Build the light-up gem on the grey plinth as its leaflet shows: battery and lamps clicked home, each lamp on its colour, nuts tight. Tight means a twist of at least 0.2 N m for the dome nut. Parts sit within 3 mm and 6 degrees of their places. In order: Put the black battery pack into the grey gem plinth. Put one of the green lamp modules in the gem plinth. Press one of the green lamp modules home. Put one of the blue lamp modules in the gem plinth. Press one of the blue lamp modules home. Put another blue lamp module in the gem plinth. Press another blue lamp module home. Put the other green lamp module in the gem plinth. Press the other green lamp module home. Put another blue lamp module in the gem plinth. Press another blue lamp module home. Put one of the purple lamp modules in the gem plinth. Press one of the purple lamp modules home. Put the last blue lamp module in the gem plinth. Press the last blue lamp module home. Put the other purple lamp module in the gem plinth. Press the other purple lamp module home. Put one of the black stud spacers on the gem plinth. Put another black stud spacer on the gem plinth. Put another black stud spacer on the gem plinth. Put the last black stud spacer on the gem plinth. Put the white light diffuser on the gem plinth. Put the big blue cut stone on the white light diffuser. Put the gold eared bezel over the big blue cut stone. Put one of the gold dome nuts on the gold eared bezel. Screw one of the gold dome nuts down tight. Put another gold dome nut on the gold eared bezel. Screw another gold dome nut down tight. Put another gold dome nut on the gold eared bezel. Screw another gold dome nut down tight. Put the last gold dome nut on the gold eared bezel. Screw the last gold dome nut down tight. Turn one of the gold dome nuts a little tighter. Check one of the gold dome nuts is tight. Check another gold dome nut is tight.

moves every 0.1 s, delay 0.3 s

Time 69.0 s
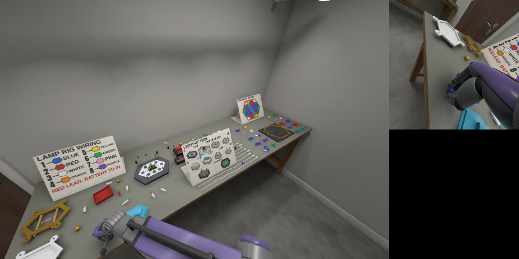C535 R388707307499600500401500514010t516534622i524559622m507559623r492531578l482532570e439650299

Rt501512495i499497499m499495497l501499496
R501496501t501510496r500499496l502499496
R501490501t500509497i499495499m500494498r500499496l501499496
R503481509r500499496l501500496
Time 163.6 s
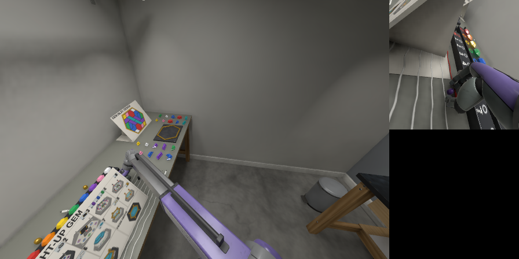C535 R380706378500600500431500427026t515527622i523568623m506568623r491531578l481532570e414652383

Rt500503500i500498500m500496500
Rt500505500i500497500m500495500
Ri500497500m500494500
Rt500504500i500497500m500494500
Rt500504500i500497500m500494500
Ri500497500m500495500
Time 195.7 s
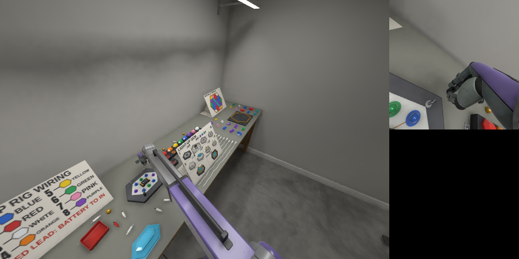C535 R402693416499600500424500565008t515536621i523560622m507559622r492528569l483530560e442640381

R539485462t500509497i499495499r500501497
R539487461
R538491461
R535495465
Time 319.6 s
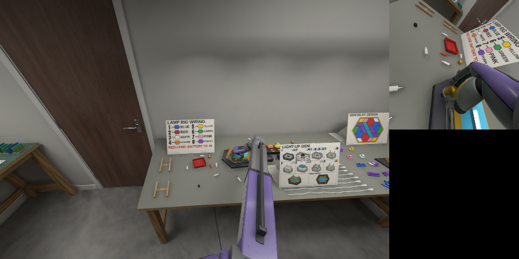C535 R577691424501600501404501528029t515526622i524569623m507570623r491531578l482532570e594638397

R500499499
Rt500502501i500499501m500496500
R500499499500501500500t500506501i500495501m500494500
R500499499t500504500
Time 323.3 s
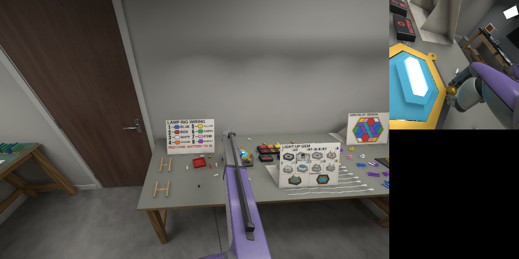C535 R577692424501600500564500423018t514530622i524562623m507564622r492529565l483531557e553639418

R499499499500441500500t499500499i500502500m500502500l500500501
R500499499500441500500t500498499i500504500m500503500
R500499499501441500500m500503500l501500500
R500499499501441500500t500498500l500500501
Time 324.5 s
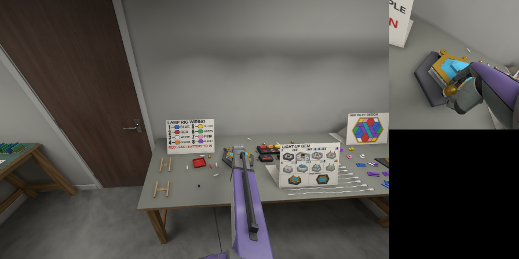C535 R577692424500600498541502591028t515526621i524569623m507568622r492530573l483531563e563638375

R501498500501441501500m500501500
R501499501501441501500
R501499501501442501500l500500501
R501499500500441501500l500500502
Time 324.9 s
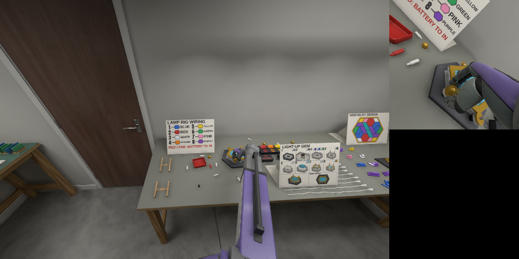C535 R577692424501600499467502595028t515525622i524569623m506569623r492531576l482532568e580638377

R501499500500445501500r500500501
R501499501500463501500
R500499501500483501500
hold
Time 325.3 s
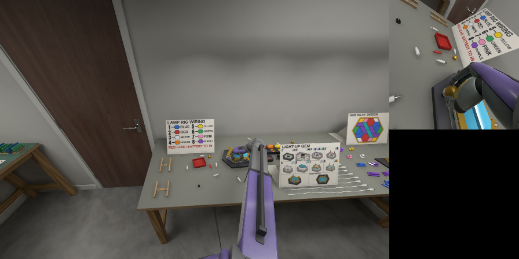C535 R577691424501600500411501545029t515526622i524569623m506570623r492531577l482532569e593638392

hold
hold
R500499499500501500500t500505500i500498500m500497500
Rt500506500i500494500m500495500
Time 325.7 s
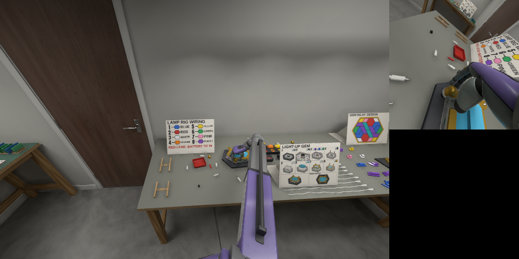C535 R577691425500600500401500513029t515526622i524569623m506570623r492531578l482532570e595639402

Rt500506500i500496500
R500499499500501500500t500505500i500496500m500495500
R500499499500503500500t500501499m500499500
R500499499500508500500t501507498i499497500m500497499r500500499
R500500499501524500500t502513495i499495498m500494497r500499496l501500497
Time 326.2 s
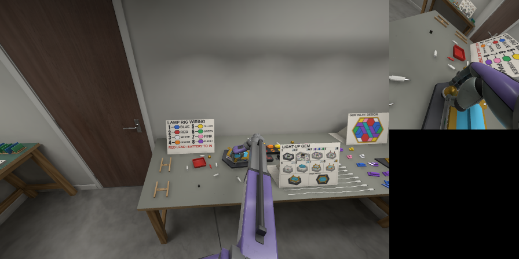C535 R577691425500600500401500514021t515530623i524565623m506566623r492531578l482532570e595639401

R500500499501542500500t502517494i498493498m500492497l502499496
R499499499501554500500t503515494i498492498r500499496
R499499499500558500500t504515495i498491498r500499496l502499496
R499499499501558499500r500499496l501499496
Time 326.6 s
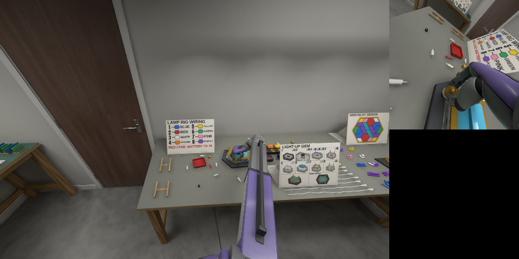C535 R577691425500600500404500527018t514531622i524564623m506565623r492531577l482532569e595639398

R500498499501558499500r500499496l501499496
R500498499501558499500t506515495r500499496l501500496
R499499499501558499500t509515495m499491496r500499496
R500499500501558499500m500492497r500499496l500500498
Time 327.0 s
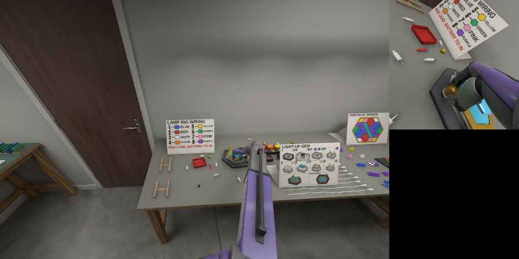C535 R577692425500600499447501585017t512532621i524564623m506565623r492530573l484530564e585638381

R500499500501558499500t508513496i498492498m500493497r500499496l500500498
R499498500501558499500t508514496i498490498m500493498r500500496
R498498500500558498500t509514495l500501499
R499498501500558498500r500500497l500501499
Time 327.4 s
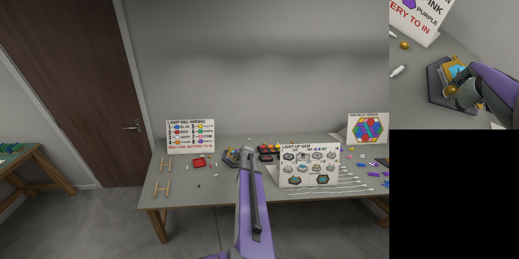C535 R577692424499600499521501598016t512533621i524564623m506564622r492528568l484530559e568638373

R499499501500558499500m500495498
R499499501500558499500
R500499501499559499500t512515495m500497499r499501498
R499498503499558499500
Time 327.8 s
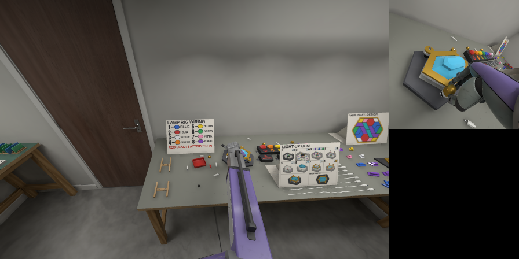C535 R577692424499600500583501556016t511533621i524565623m506562622r492528565l483531557e553638381

R500499503499558500500
R501499502499558500500
R501499501499555501500
R502498502499537501500
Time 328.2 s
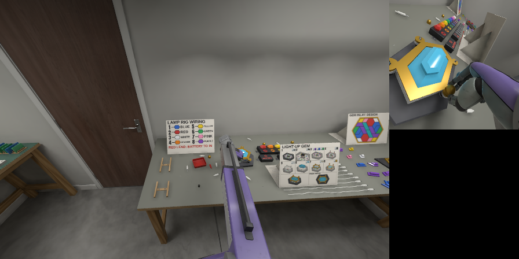C535 R577692424500600501599500483015t511533622i524564623m506561622r492529564l483531556e547639400

hold
hold
R502498500499501500500
hold
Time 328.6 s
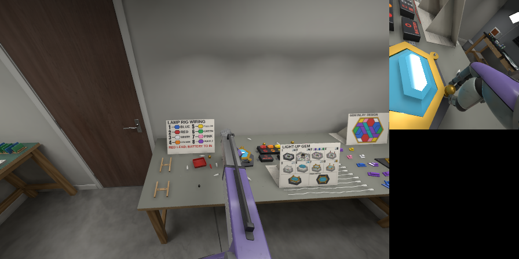C535 R577691424501600502570501428015t510533621i524564623m506561622r492529564l483531556e553639417

hold
hold
hold
hold
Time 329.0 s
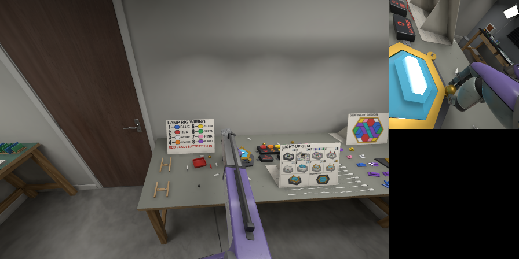C535 R577691424501600500564500423016t511532622i524564623m506562622r492529564l483531556e553639418

hold
Rt506508498i499495499m500498499r500500499
R503499500500501501500t500501500i500501500m500501500r501500500
Rt500499500r499500500
R502497499500500501500i500501500m500501500r499500500
R501490499499499500500t501500500i500501500m500501500
R501483499499497500500t501500499i500502500m500501500r500500499
R502478498500492500500t502497499i500505500m500505500r501500500l500500501
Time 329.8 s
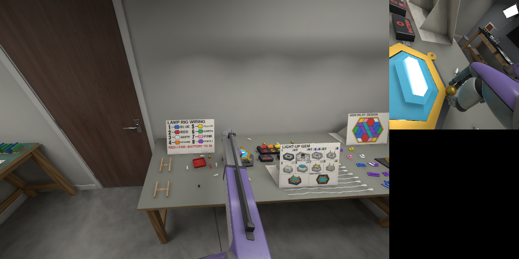C535 R577691425500600501563500422019t510530622i524565623m506564622r492529564l483531556e554639419

R504478497500486500500t503492499i500508500m500508500r500500503l500500502
R504478496500481500500t503492500i500507500m500509500r499502510l500500509
R503477496500480500500m500505500l500500506
R501478497500484500500l500501509
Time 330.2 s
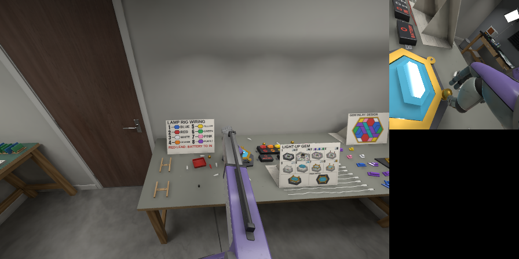C535 R577686424500600500566500425022t511529622i524567623m506566622r492529565l483531557e553635418

R500482497500489500500t501499500m500501500r500501505
R500488498r500501503l500501506
Rr500501502l500501502
Rr500500501l500501502
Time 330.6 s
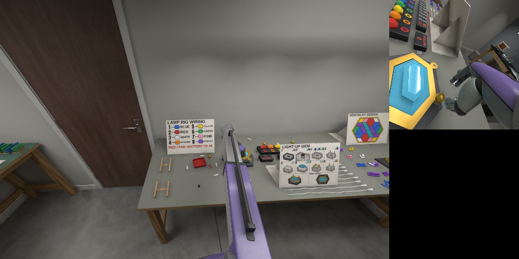C535 R578677423500600500583500444037t514521622i524574623m506574622r491531575l482531566e551627411

Rl500501502
hold
B503503501
B510510503
B520521504
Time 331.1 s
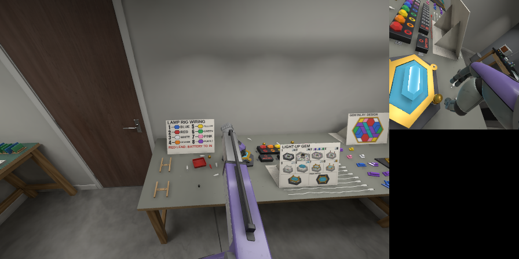C535 R578675423500600500585500447038t515521622i524574623m506574622r491531579l482532570e550625410

R497500501 B530531505
B537538507
B541542508
B541542508
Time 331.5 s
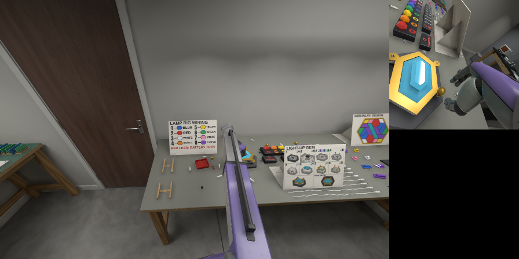C535 R578675423500600500585500447038t515521622i524574623m506574622r491531579l482532570e551625409

B539540508
B533534506
B524525504
B513513503
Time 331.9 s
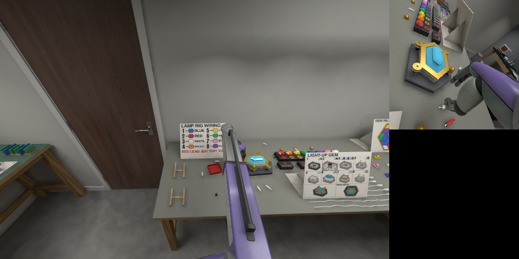C535 R578675423500600500585500447038t515521622i524574623m506574622r491531579l482532570e550625410

hold
hold
hold
hold
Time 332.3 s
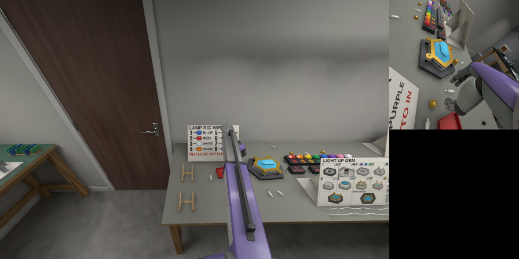C535 R579675423501600500585499447038t515521622i524574623m506574622r491531579l482532570e552625409

hold
hold
hold
R500502499500497500500
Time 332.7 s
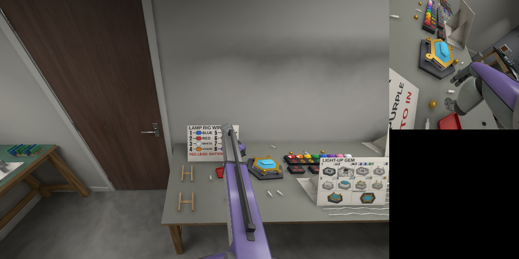C535 R578675423500600500585500447038t515521622i524574623m506574622r491531579l482532570e550625410

R499505499500494500500
R498511499500489500500
R497515499500485500500
R496518499500482500500
R496520498501480500500
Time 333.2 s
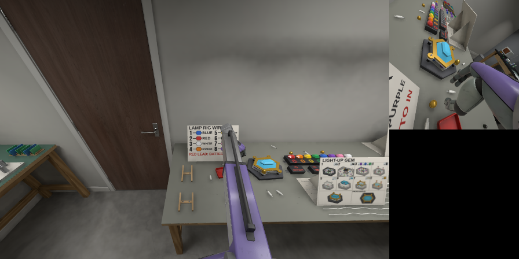C535 R578677423500600500587500451038t515521622i524574623m506574622r491531579l482532570e550626409

R496521498501480500500
R496521499501480500500
R496522499500480500500
R497523499500482500500
